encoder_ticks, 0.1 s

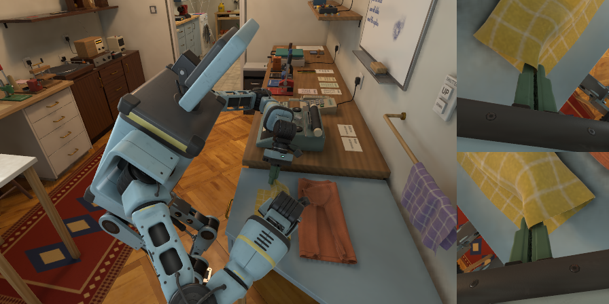R joints 85 48 -54 118 92 -84 10, 425 -135 793, -15 50 -85, 76 -50 -42, 2. L joints 110 46 -85 119 98 -65 16, 414 86 791, -16 -49 -85, -75 -50 43, 2. Torso joints 299. Base. Camera 424 -732 1459, -18 82 -55, 98 19 -4
3017,2590,1433,3395,3098,1094,2158,2,3297,2576,1080,3403,3166,1309,2227,2,299,0,0,2048

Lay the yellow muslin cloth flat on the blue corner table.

3000,2604,1432,3420,3090,1105,2164,2,3286,2583,1074,3429,3146,1319,2245,3,299,0,0,2048
